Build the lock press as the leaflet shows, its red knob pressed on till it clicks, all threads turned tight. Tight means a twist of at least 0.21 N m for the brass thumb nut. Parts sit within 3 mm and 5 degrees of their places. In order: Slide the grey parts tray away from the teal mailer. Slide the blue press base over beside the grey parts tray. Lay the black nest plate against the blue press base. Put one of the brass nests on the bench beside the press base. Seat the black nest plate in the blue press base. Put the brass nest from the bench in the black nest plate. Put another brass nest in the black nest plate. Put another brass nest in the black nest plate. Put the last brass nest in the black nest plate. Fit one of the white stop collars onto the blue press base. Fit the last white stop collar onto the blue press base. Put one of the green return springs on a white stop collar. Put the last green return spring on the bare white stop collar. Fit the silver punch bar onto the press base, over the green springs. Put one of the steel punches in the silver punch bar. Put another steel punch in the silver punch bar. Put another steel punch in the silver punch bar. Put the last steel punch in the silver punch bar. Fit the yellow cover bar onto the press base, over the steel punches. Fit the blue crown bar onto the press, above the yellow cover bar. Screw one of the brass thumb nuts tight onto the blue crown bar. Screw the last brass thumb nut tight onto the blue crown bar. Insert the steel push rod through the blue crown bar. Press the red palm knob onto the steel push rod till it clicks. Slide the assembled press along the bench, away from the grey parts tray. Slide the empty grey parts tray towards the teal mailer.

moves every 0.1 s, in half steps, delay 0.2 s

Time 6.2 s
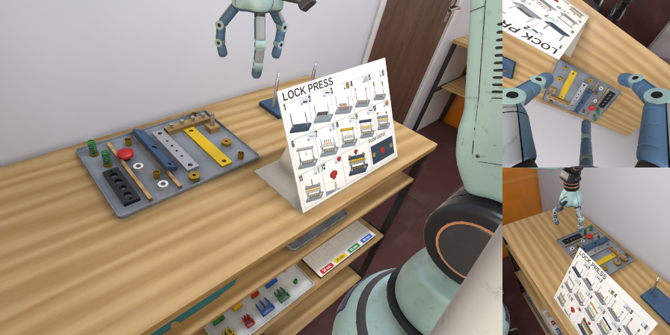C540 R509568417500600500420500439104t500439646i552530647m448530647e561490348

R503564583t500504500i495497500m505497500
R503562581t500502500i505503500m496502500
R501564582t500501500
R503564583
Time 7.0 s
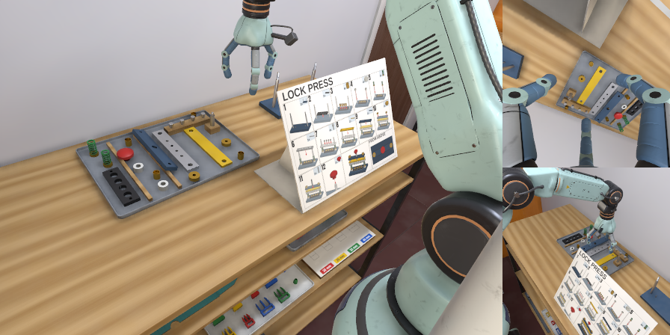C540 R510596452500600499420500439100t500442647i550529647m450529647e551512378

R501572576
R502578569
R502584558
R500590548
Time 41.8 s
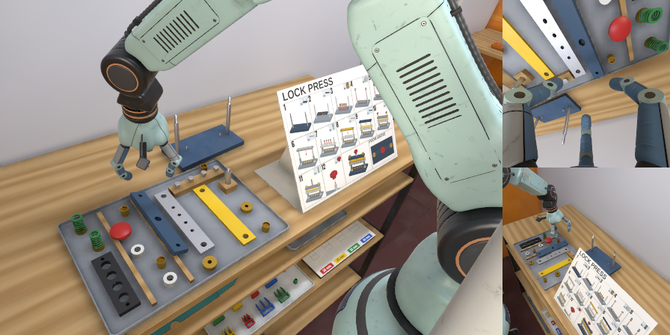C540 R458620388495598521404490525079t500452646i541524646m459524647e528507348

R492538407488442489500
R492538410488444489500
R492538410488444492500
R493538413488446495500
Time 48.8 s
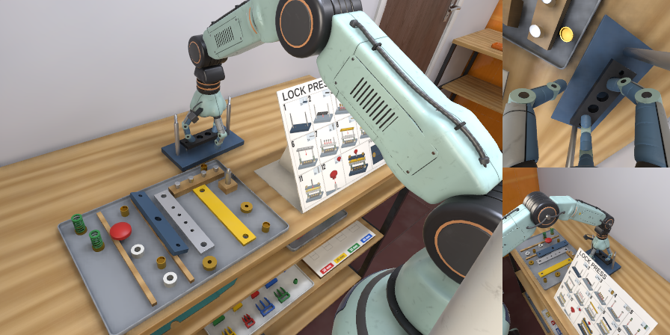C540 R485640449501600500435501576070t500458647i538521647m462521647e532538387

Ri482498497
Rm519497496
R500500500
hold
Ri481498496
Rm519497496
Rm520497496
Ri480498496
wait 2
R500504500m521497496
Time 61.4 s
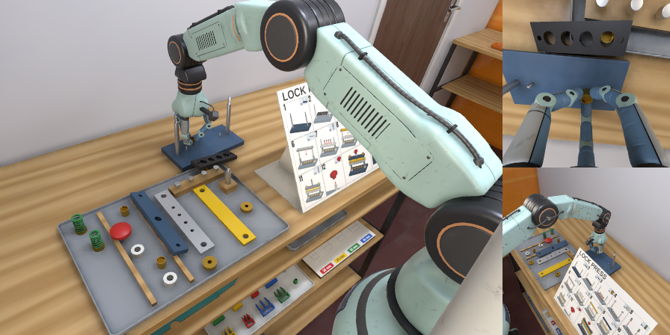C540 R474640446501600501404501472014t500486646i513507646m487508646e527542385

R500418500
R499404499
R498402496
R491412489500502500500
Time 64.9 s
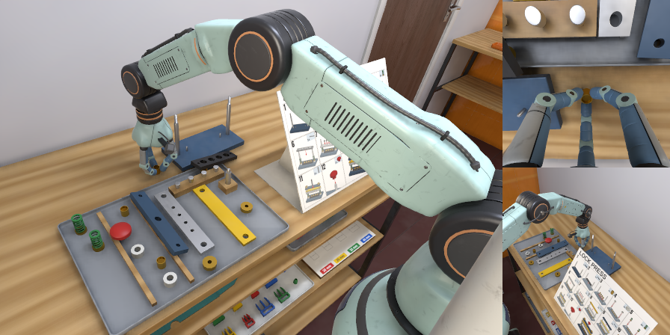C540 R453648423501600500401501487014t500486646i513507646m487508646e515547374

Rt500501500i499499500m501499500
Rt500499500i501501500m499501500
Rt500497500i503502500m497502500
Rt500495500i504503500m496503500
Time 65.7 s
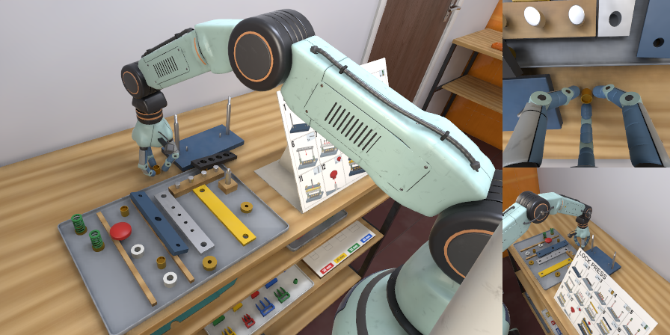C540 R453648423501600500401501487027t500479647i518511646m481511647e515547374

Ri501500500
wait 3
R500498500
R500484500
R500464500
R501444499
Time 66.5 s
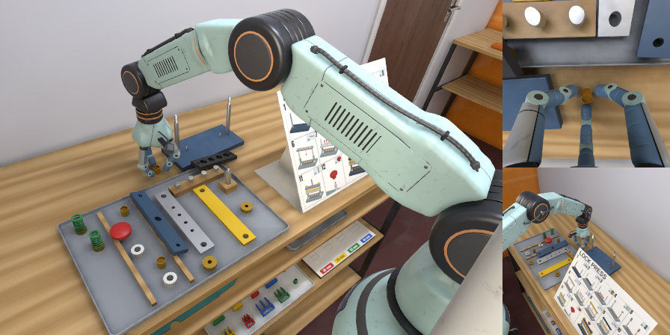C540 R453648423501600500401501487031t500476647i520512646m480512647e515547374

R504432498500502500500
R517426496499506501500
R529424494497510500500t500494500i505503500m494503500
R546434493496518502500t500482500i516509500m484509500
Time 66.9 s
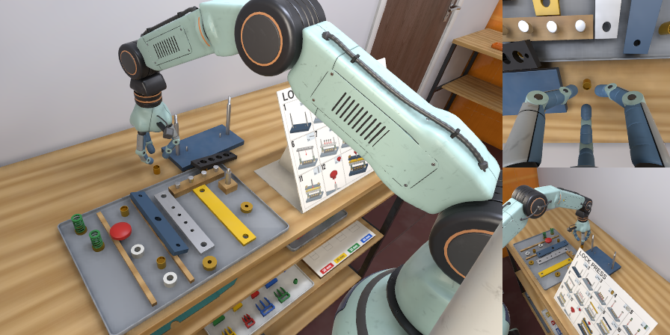C540 R455633422500600500401500489031t500476647i520512646m480512647e518536372

R560454490493524502500t500476500i521512500m479512500
R574474489492530500500t500482500
R582492490492536500500
R581508497489538501500
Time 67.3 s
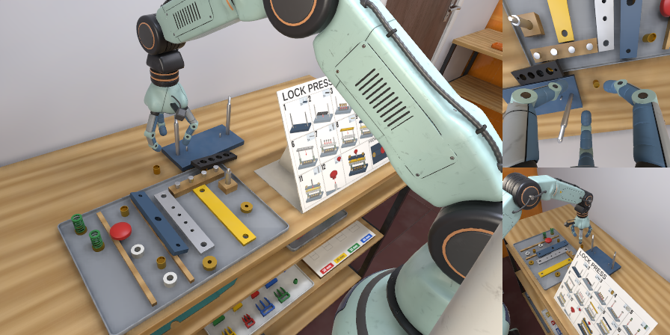C540 R467622420499600496400499507074t500454647i539522647m462522647e528522370

R578516506489540501500
R567520515489540498500
R556518524489540498500
R548520533489540498500
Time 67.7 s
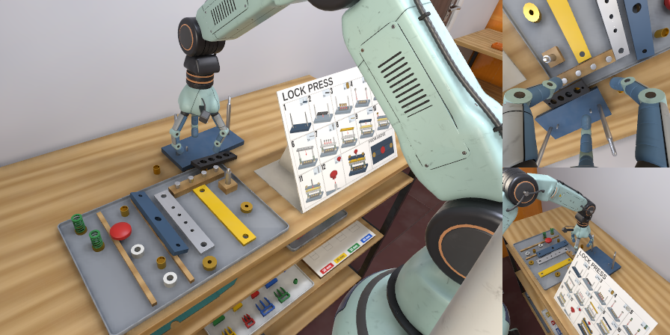C540 R484625421496599489407500536081t500451647i542524646m458524647e536516373

R543520539489538498500
R535522539489536498500
R525522536491530498500
R516526528493522499500
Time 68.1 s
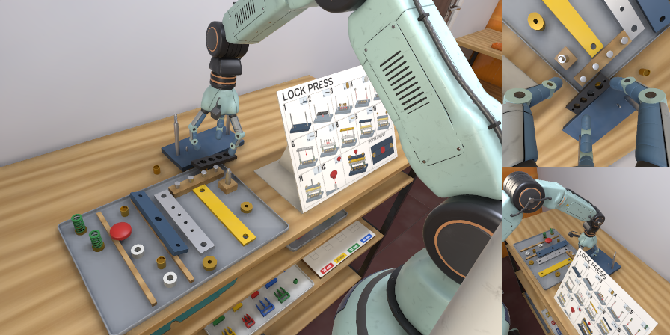C540 R493630428493598482421505561081t500451647i542524646m458524647e540520380

R511528518496514499500
R506518508
R501506501
hold
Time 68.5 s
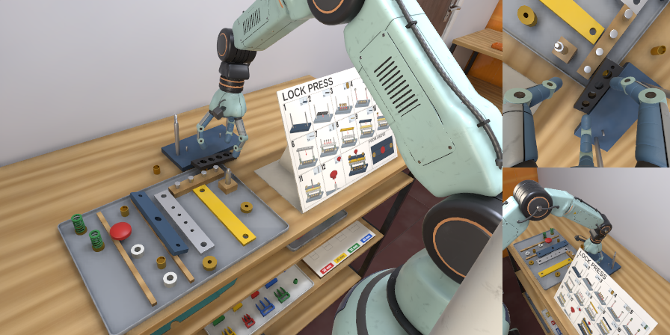C540 R496634432492598479429509570081t500451647i542524646m458524647e541524384

hold
hold
R497518497
R497536494
R497544492
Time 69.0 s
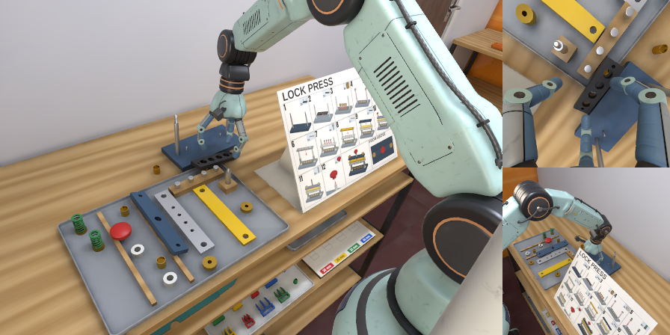C540 R496635432492598480429508570081t500451647i542524646m458524647e540525384

R495540493
R497530494
R498520496
hold
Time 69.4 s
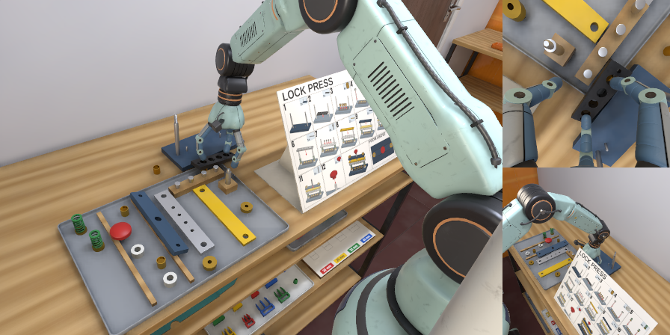C540 R495644431492598480429509570081t500451647i542524646m458524647e538529386

hold
R500500500
Rt500505500i496497500m504498500
hold
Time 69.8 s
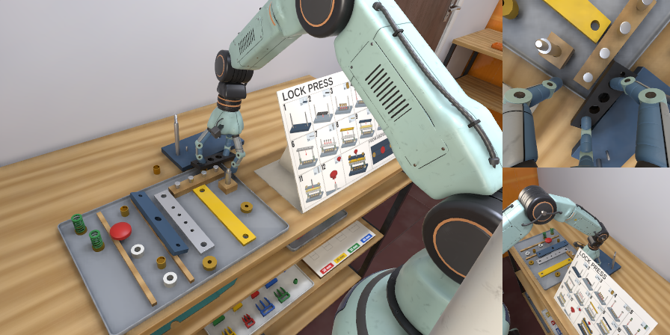C540 R495646430492598480429508570081t500451647i542524646m458524647e538530386

Rt500505500i496498500m504498500
Rt500501500i499500500m501499500
Rt500503499i495497499m506497499
Rt500506499i491495499m509495499
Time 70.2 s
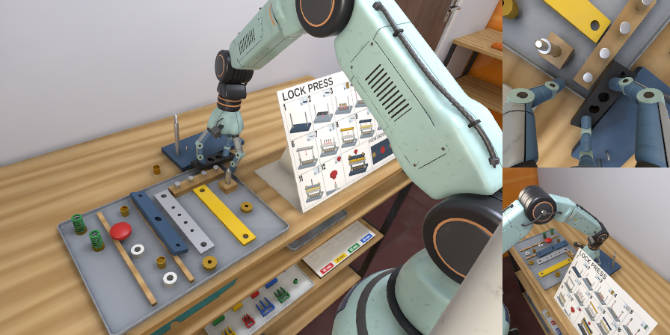C540 R495646430492598480429508570074t500456647i540522646m460523647e538530386

hold
Rt500505500i490496499m510495499
Rt500497500i497501500m502500500
Rm503501500
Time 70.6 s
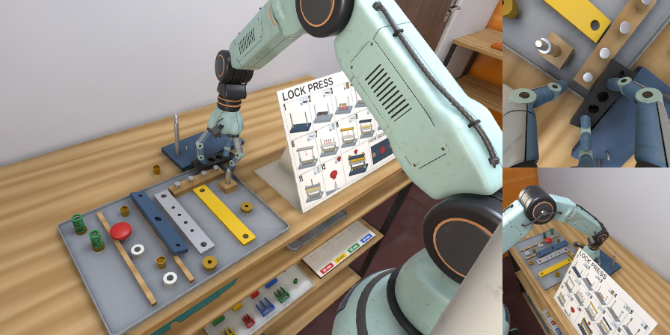C540 R495646430492598480429508570067t500462646i538520646m462520646e538530386

Rt500496501
Ri496501501m504500500
Rm505500500
R500494500i495501500
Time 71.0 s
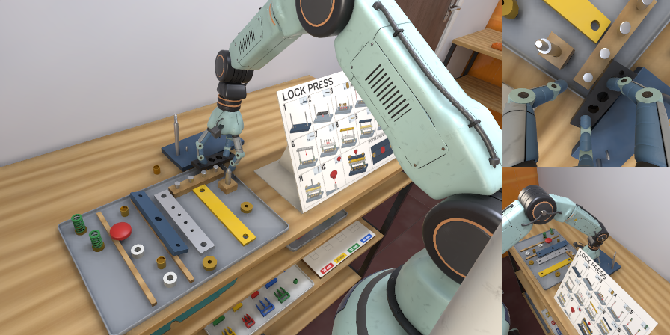C540 R495646430492598480429508570071t500458646i539521646m461521647e538530386

R500480500501502499500i494500500m506499500
R499472501504504496500i494500499
R496474504508504491500i493499499m507498499
R495478506511506488500
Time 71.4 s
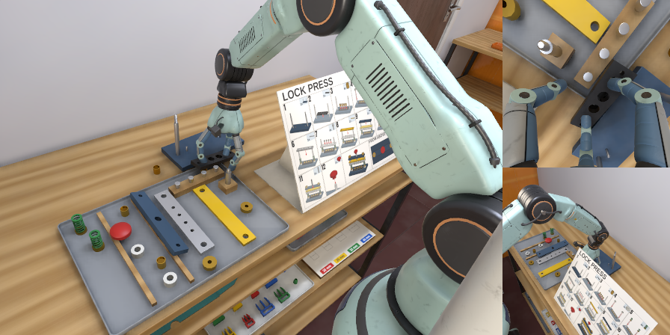C540 R495643431492598481429508570071t500458647i539522647m461522647e539527385

R493480507514508488500m508498499
R491480513514508488500i492499498m508498498
R487484521511506488500i492498498m509498498
R479490535508502491500
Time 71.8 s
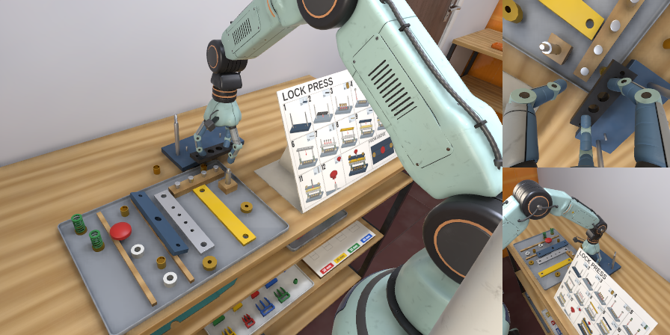C540 R494638432500599489434508574071t500458647i538522647m462521647e537525381

R470496551i491498499
R469500558m509499499
R472504555i490498499m510499499
R477512541i489498498
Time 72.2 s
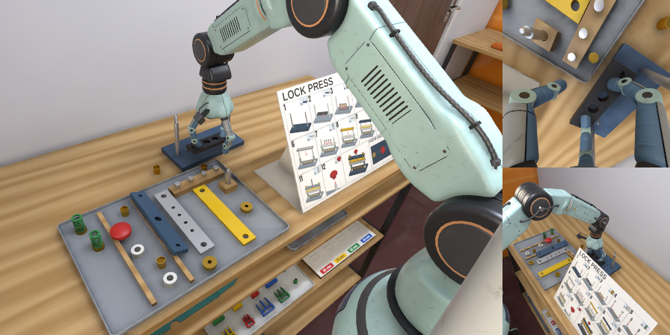C540 R489636441505600494435508576070t500458647i538522647m462521647e533534385

R486524522
R495522509i489498498m511498498
R499512501i489498498
R500502500m512498498
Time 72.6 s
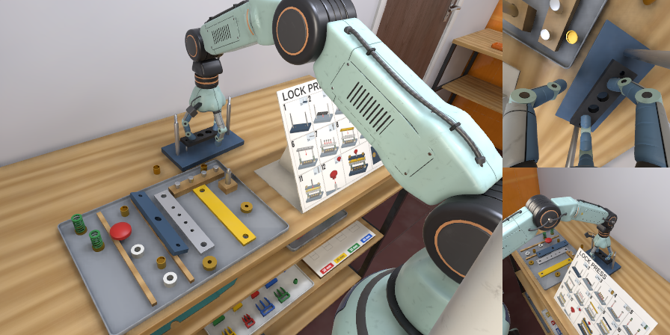C540 R485640449505600494435508576070t500458647i538521647m462521647e531543389

Ri488498498
Rm512498498
Ri487498498m513498498
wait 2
R500500500501500501500i486497498m514498498
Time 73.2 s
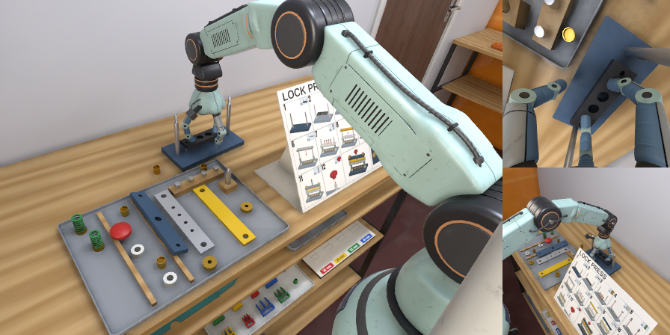C540 R485640449505600494435508576070t500458647i538521647m462521647e531543389

R501500499503500503500
R501500499
R500500500503500503500m515498498
Ri485498497m515498497
R500500500503498503500m516498497
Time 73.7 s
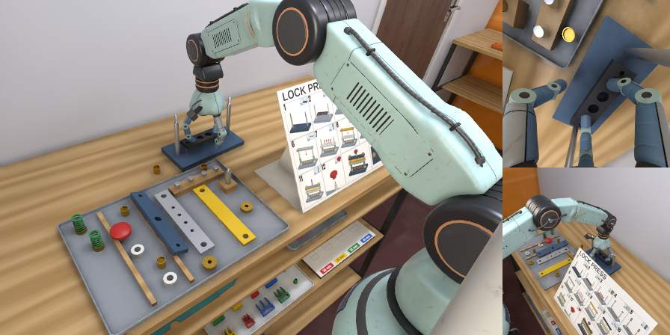C540 R485641449503600496435506576070t500458647i538521647m462521647e531541388

R501502499
R501502499501500501500
R500504500i484497497m517498497
R500508500501500501500
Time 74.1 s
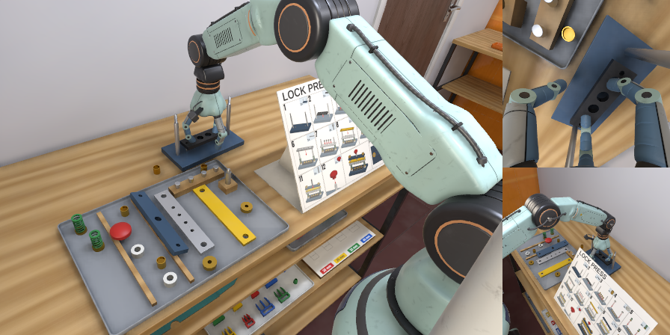C540 R485641448502600497435503576070t500458647i538521647m462521647e532540388

R500510500
R500510500i483497497
R500512500m518497497
R500516500
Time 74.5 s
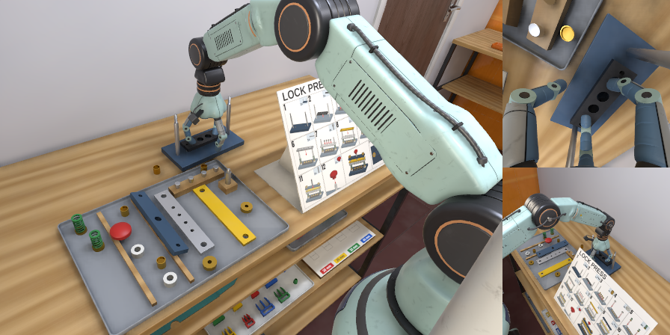C540 R485643449501600498435502576070t500458647i538521647m462521647e532540388

R500512500i482497497
Rm518497496
Rm519498496
Ri481497496
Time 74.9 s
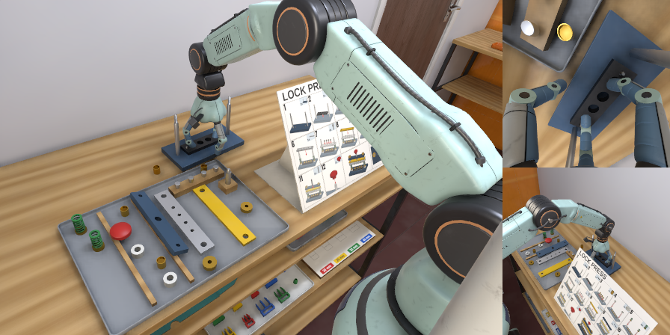C540 R485645449501600498435502576070t500458647i538521647m462521647e531542388

Rt500494500i486500497m514501497
Rt500493500i488501498m512502498
Ri489502498m511502498
Ri490502498m510501498
Rm510501498
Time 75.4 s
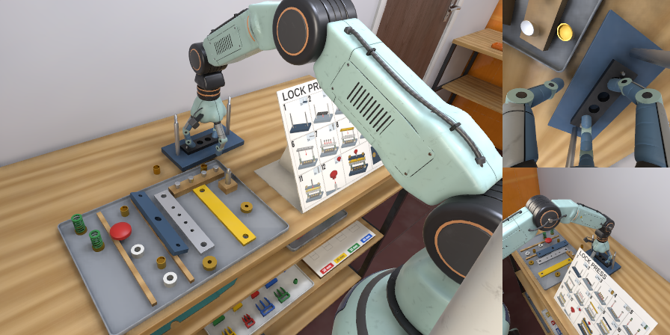C540 R485645449501600498435502576075t500452647i538523647m462523647e531542388

Ri491501498m509502498
Ri492501498m508502498
Ri492502499m507502499
Ri493502499m506502499
Ri494502499
Rm505502499
Ri495502500m504502500
Ri496502500
Ri497502500m503502500
Rm502502500
Ri498502500
R499494501m501502500
R500490500i499502500
R500488500m500501500
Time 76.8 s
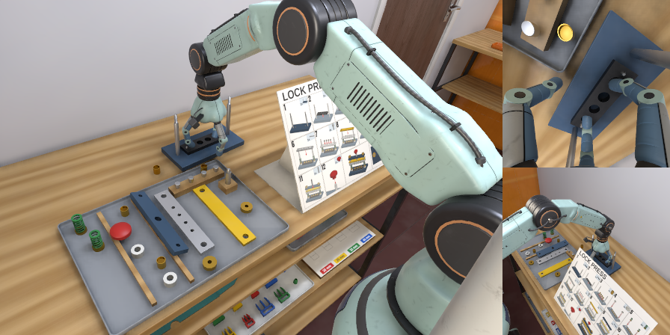C540 R485645449501600498435502576078t500452647i539525646m461525646e531541388

R500486500i502500500m498500500
R500484500i504499500m497499500
R500480500i504498500m497499500
R500476500m498499500
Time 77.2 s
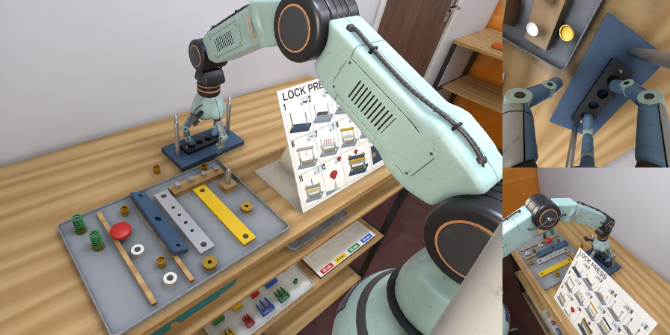C540 R485642449501600498435502576079t500452647i539526646m461526646e532540388

R500476500
R501486499
R500496500
hold
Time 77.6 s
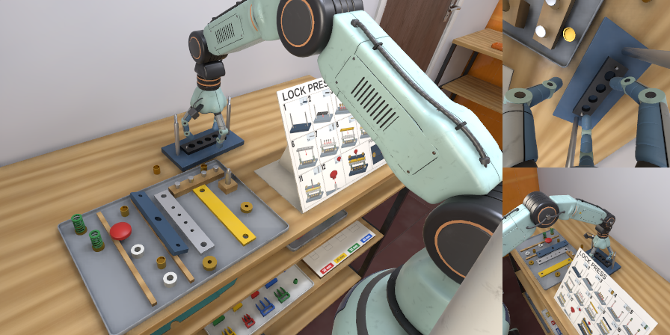C540 R485637449501600498435502576081t500451647i542524646m458524646e532537387

hold
hold
R500482500t500512499i489494500m510494500
R499460499
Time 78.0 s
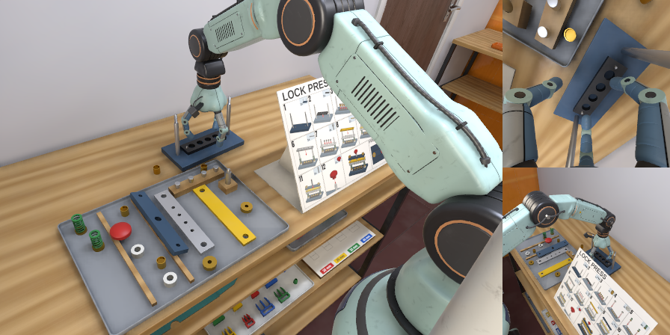C540 R485637449501600498435502576081t500451647i542524646m458524646e532537387

R496436496500496500500t500512500i489494500m510494500
R491422492500490500500t500511500i490494500m510494500
R479414481500480500500t500511500i490494500m510494500
R467418471500468500500t500512500i490494500m510494500
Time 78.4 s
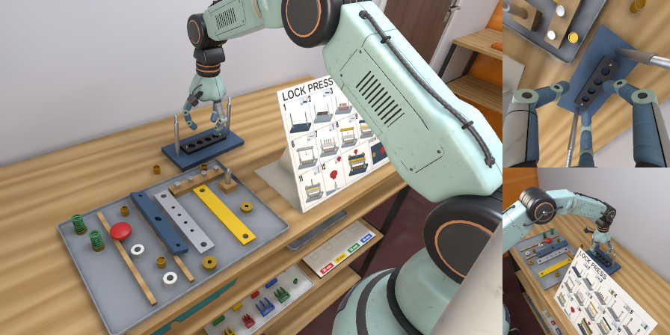C540 R484625448501600498432502573053t500466647i530517647m470518647e534531384

R457438464500458500500t500502499i497499499m502498499
R448456459500452500500t500505498i493496497m507496497
R445472456499448501500t500501500i499499500m501499500
R448484456500448503500t500504500i495497499m505497499
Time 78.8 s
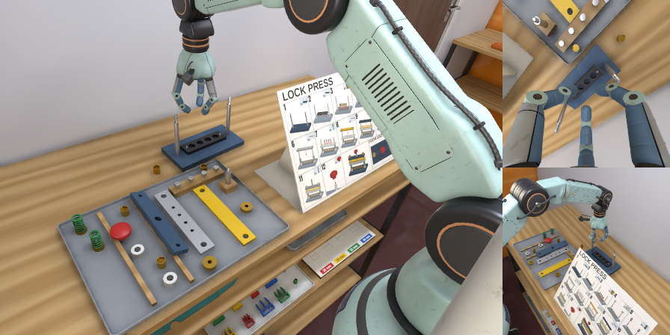C540 R475610440501600499413501550034t500475645i521512646m478512645e531526378

R448494456501450501500t500505499i494497498m506497498
R445504456500450500500t500501501i500500501m501500501
R448520459500452500500t500500501i500500501m500500501
R451536461501454501500t500497501i504502502m496502502
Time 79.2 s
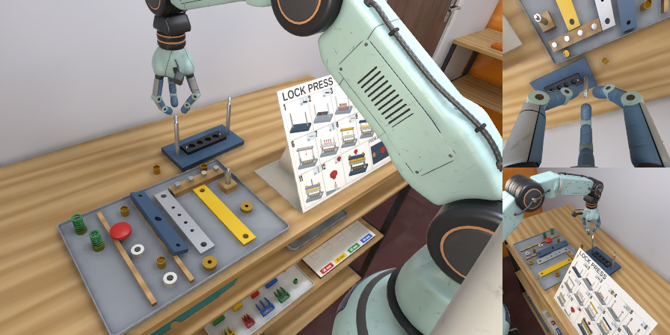C540 R463608430501600500401501513023t500480645i516509644m483510644e526527373

R460560467501460501500t500499500i502501501m499501501
R469580475499470501500
R482588487499484501500
R491586495
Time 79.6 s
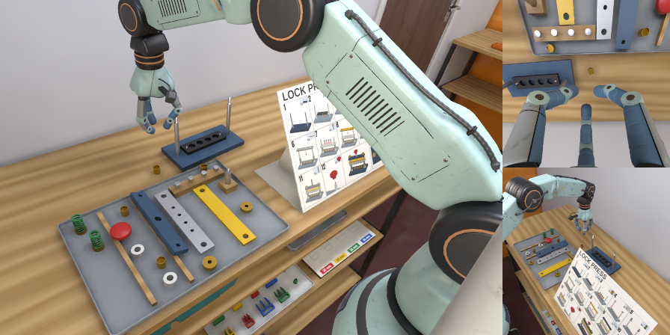C540 R455621423500600500401500484029t500478646i519511646m481511646e520533371

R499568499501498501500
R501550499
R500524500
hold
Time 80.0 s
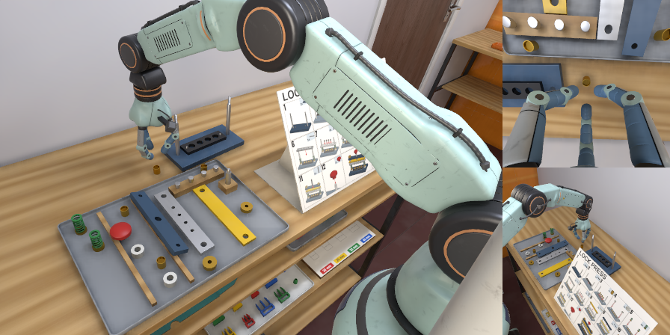C540 R454636422500600500402500480028t500478646i519511646m481511647e517539373

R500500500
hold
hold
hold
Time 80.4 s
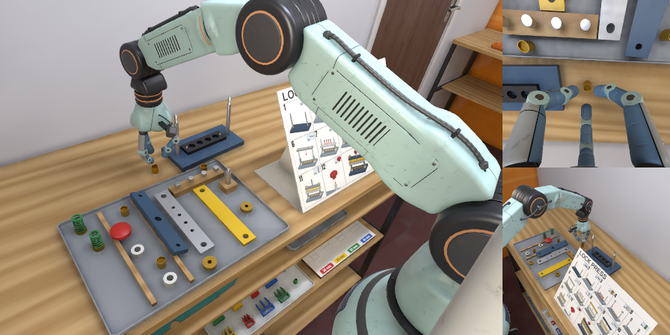C540 R454637422500600500402500480028t500478646i519511646m481511647e517539373

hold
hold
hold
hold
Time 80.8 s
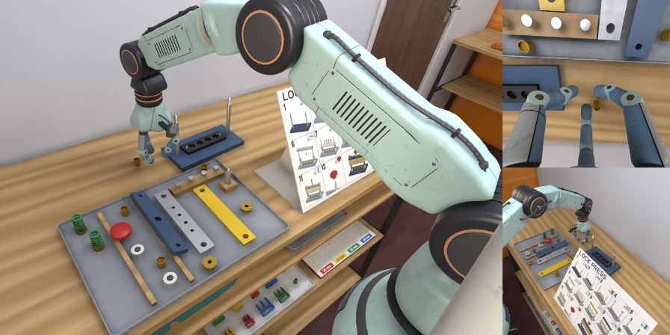C540 R454637422500600500402500481028t500478646i519511646m481511647e517539373

R499482501
R496468502
R486470506501500501500
R472488513503500503500
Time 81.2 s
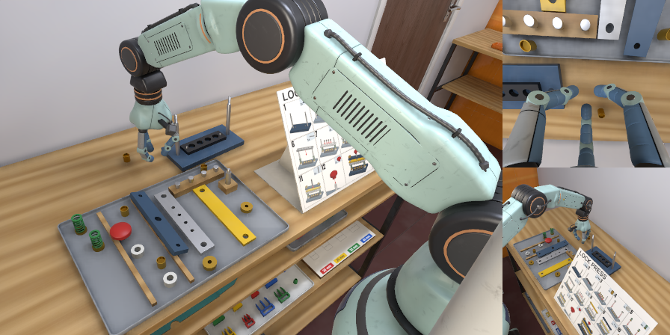C540 R453633423499600500402500481028t500478646i519511646m481511647e517538373

R454510521503500506500
R442526526506500508500
R449528524506500508500
R461522519
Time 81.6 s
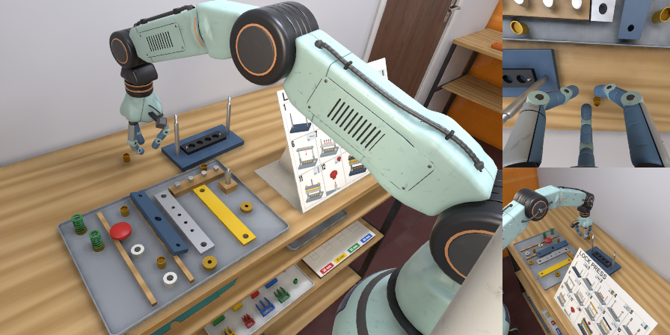C540 R444634427496600503402497481028t500478646i519511646m481511647e514548374

R481512510503500503500
hold
hold
R500500500
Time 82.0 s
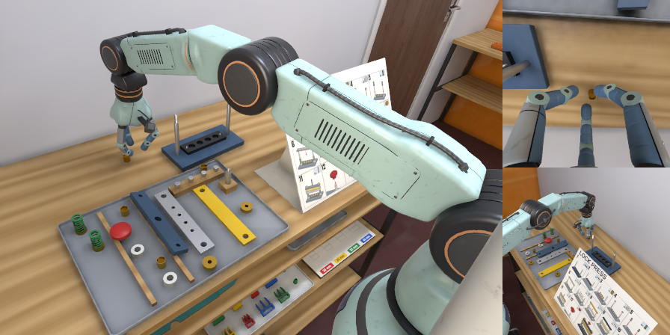C540 R439637429494600505402495480028t500478646i519511646m481511647e511557375

hold
hold
R499486501
R499472501
R496470502500498503500
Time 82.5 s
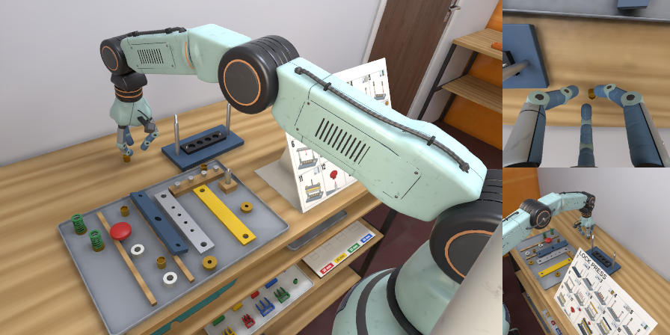C540 R439636429494600505402495480028t500478646i519511646m481511647e511556374

R489476503503494506500
R482490508507488507500
R477504511509484508500
R474514511510484509500
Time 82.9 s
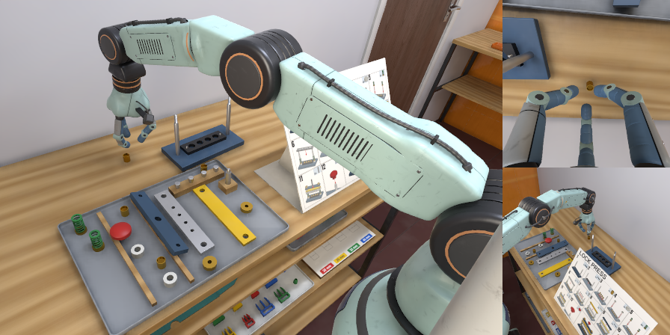C540 R437631430491599507403492477028t500478646i519511646m481511647e512554374

R475522510510484509500
R483526507507488507500
R490526505504494504500
R494518503503498503500
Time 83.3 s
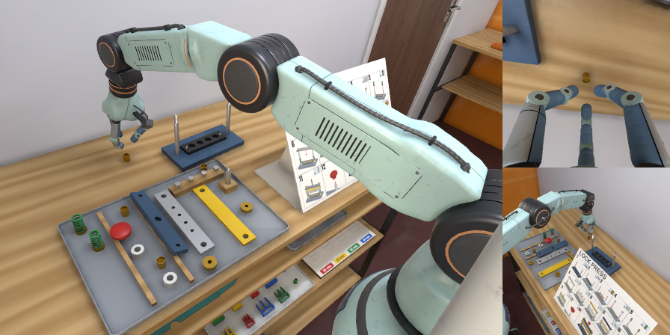C540 R432635432483598513407489464028t500478646i519511646m481511647e511556374

hold
hold
hold
hold
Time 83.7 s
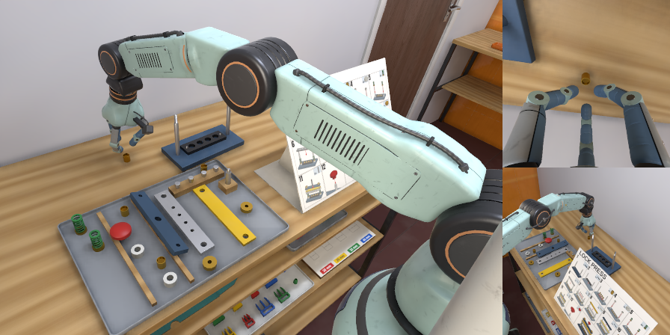C540 R431638433482597514408488463028t500478646i519511646m481511647e511557374

R500514500
R500528500
R500540500
R500544500
R500538500
